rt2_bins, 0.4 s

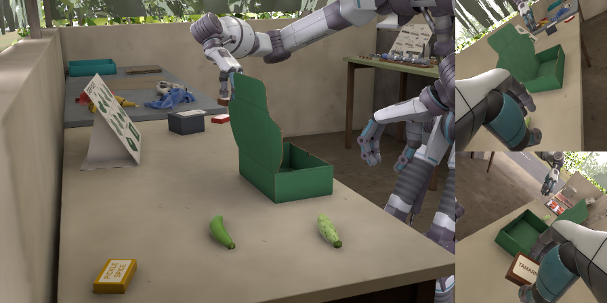R 584 -336 992, 2 2 -100, 4 100 2, 50, tips 22 20 153, 30 90 154, 6 91 154. L 559 305 938, 5 -16 -99, -33 93 -17, 34, tips 21 -30 153, 30 -85 154, 6 -85 155. Base. Camera 1411 1058 1285, -48 -83 -28, -86 51 -3

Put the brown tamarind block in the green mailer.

0 89 173 119 131 127 120 180 128 128 128 128 128 128 128 128 128 128 128 128 128 128 128 181 128 128 128 128 128 128 128 128 128 128 128 128
